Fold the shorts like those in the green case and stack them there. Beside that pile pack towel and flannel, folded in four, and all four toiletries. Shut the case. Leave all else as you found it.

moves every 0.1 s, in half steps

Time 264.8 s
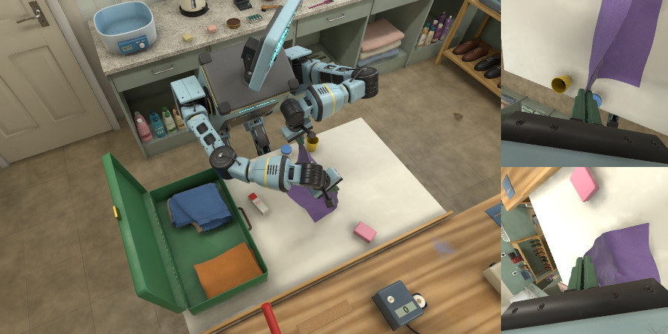C554 R573773418553581526427559465003e473744431 L545773475525596512414528458002e602717501

hold
hold
hold
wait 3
R500512498500498502500 L494512496500498502500
R498524498500494502500 L488526492500494502500e492506488
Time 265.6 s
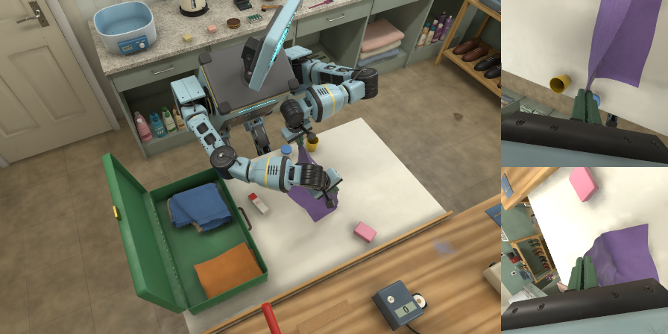C554 R573775418552581526427558464003e473744431 L544775475524596512414527457002e602718501

R498530496498494502500 L484530490500494502500
R496530494498494502500 L482528490498494502500
R494530496498494504500 L482530490498494502500
R494528496498494504500 L484528490498494502500
R492528494498496504500 L482528490498494502500
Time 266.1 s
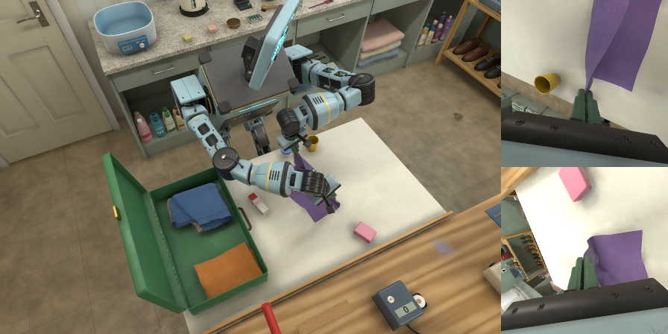C554 R571782417548583528428556459003e475747432 L540782472522597512416525452002e599721496

R492528494498496504500 L482528490
R490528492498494502500 L480528490500496502500
R490528494498494502500 L480528488498494502500
R488528492498496504500 L480528488498494502500
R488528492498496504500 L478528488498496502500
